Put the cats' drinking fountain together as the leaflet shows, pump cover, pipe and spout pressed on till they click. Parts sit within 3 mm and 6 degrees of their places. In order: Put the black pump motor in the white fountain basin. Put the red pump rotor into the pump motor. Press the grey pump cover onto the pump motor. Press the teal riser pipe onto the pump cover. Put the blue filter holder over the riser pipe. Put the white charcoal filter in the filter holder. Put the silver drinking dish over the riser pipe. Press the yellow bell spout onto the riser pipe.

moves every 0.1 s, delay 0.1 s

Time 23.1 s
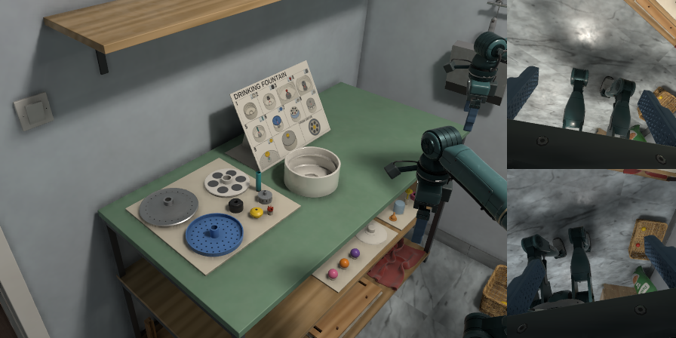C536 R655663533501600500537499593110e727626542 L595678442500600500537500593110e625635373

hold
B502501501
B507503502
B515507504
B522511505
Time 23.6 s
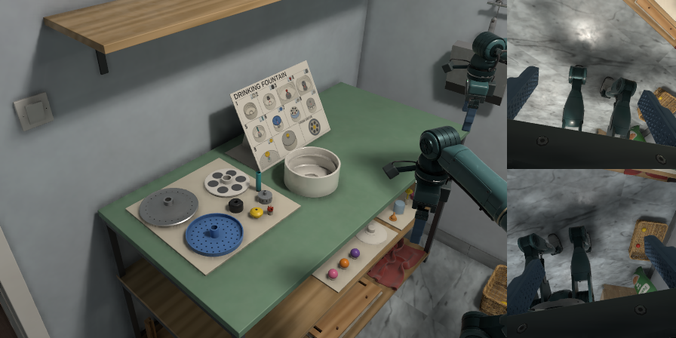C536 R649663533501600500536499593110e723626542 L591678441500600500537500593110e622635373

B529515507
B535518509
B541520511
B547523513
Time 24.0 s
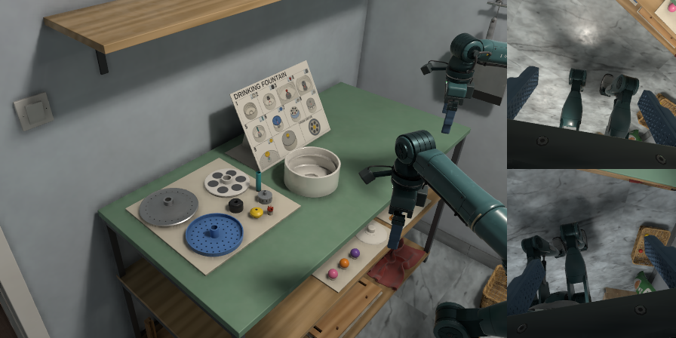C536 R632663529501600500533499594110e704626541 L576678436500600500534500594110e607635369

B551525514
B556528514
B559529515
B560530516
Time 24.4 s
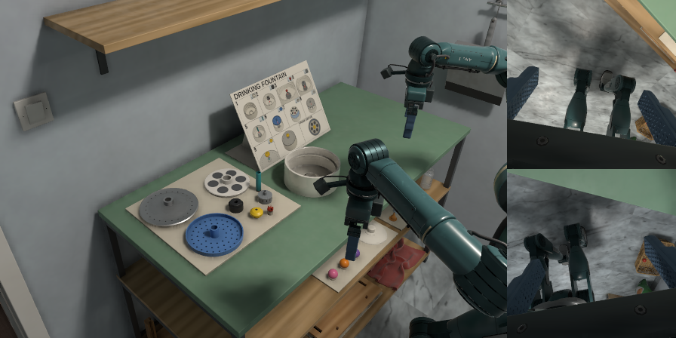C536 R601663523501600500529499596110e672626538 L549678428500600500530500595110e584635361

B562531517
B563532517
B563532516
B562531516
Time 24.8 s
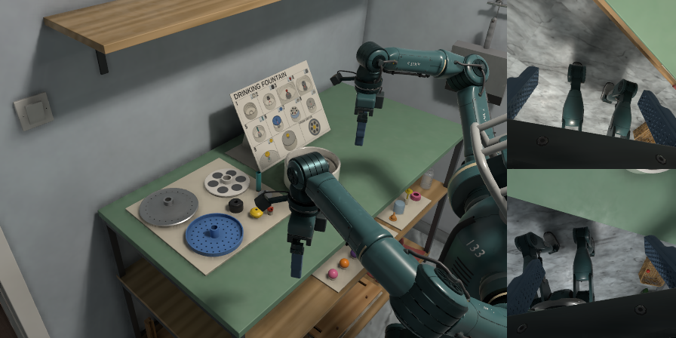C536 R562663513501600501524499597110e637626532 L515678415500600500525500597110e557635351

B561530516
B558529516
B555527515
B550525513
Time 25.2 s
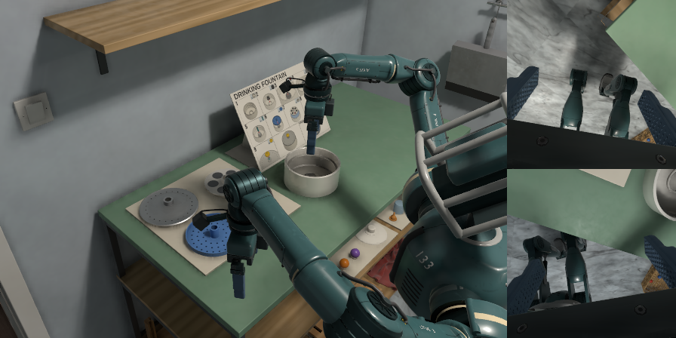C536 R533663504501600501520499598110e603626525 L491678404500600501521499598110e532635341

B546523512
B541520510
B534517509
B527514507
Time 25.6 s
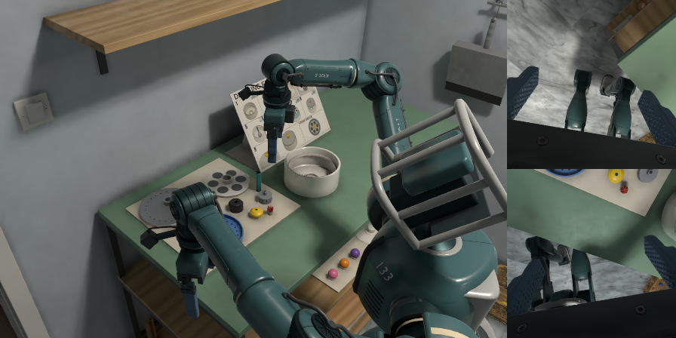C536 R509663495501600501516499599110e580626520 L470678394500600500517500599110e515635333

B521510506
B514506504
B507503502
hold
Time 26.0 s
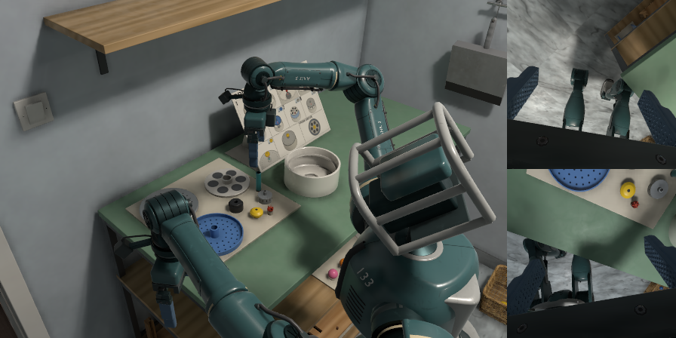C536 R503663493501600501515499599110e572626517 L465678391500600500516499599110e509635330

hold
hold
hold
R497515506500503500460
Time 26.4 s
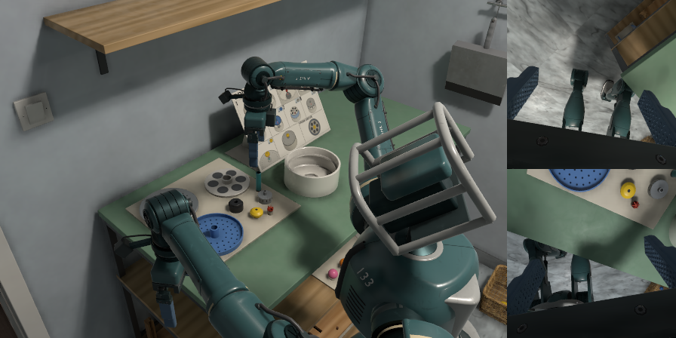C536 R503663493501600501515499599110e572626517 L465678391500600500516500599110e509635330

R494530512500508500460
R492540517500512500460
R491541519500514500468
R491540520500516500500
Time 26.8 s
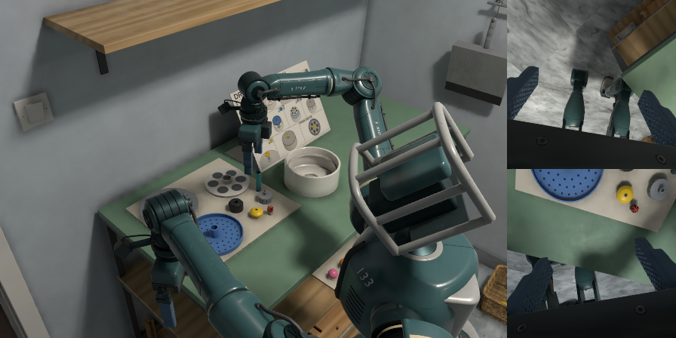C536 R500679499501600501531499595082e571631522 L465678391500600500516500599110e509635330

R490539521500517500500
R490536521500517501500
R490534521500517501500
R490533521500517500500
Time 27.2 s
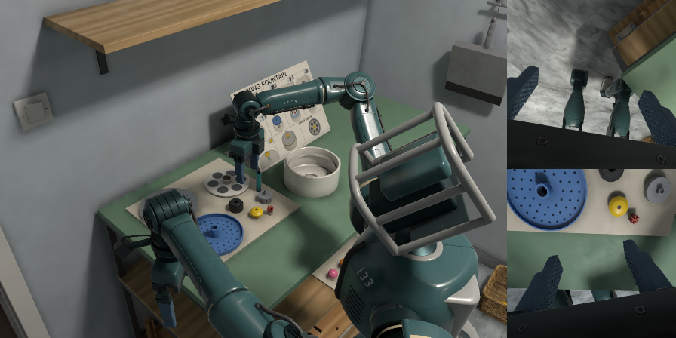C536 R496697510501600500557499582068e569636526 L465678391500600500516500599110e509635330

R490533522500517500500
R489533524500517501500
R488534526500517501500
R487536527500516500500
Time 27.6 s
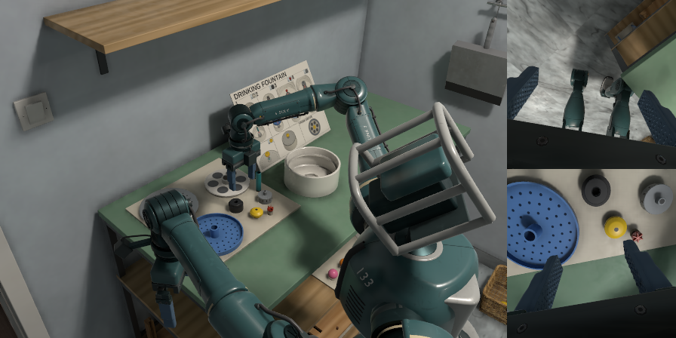C536 R492710519500600500574500567068e565641528 L465678391500600500516500599110e509635330

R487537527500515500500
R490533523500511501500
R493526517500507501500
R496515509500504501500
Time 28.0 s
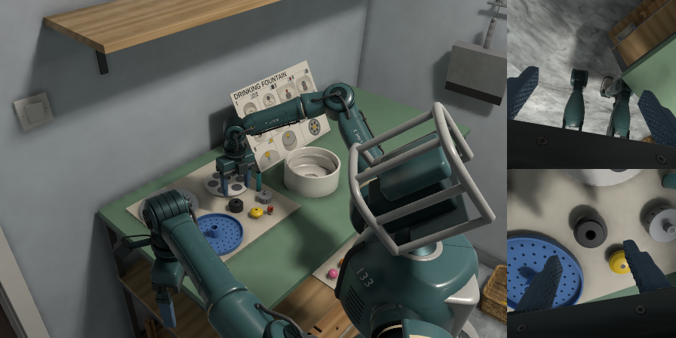C536 R488724529500600500585500553068e559646530 L465678391500600500516500599110e509635330

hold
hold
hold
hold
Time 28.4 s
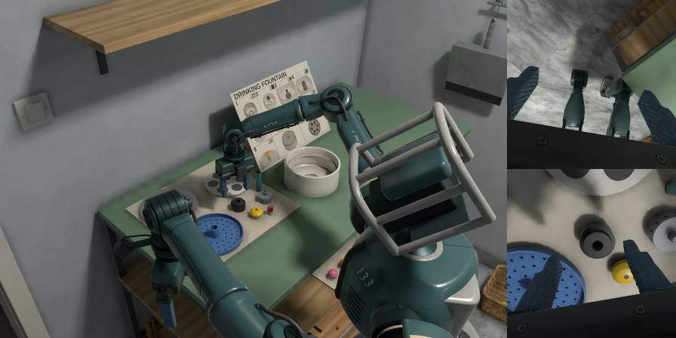C536 R487725530500600500585500552068e559647530 L465678391500600500516500599110e509635330

hold
R504500501500493500500
R508500503500485499500
R509500503500483499500
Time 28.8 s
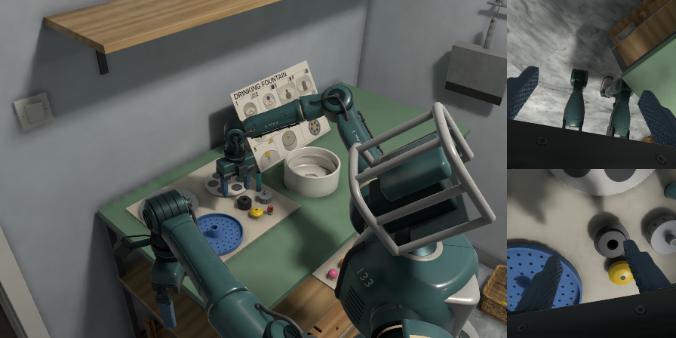C536 R490725530501600500577500564068e561647531 L465678391500600500516500599110e509635330

R508500503500483500500
R508499503500483500500
R509499504501484500500
R506500502501490500500
